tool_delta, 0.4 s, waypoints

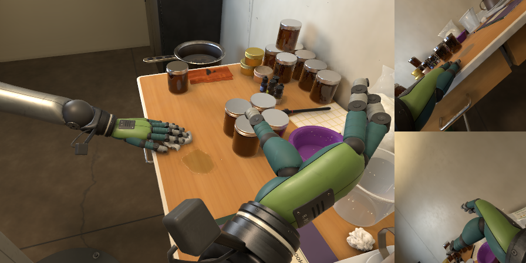R 123 180 240, 8 -9 99, 92 -38 -11, 96, tips 15 -12 123, 21 106 124, 4 106 125, -13 107 122, -28 104 102. L -118 549 499, 38 92 4, -92 38 -6, 29, tips 56 -104 74, 25 -143 97, 3 -153 102, -18 -144 97, -40 -120 88. Camera 1181, 0 68 73, 100 -1 0

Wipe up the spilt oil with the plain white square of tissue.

R500500500 L532490513494494501485t500500500i502503503m500509509l500498496
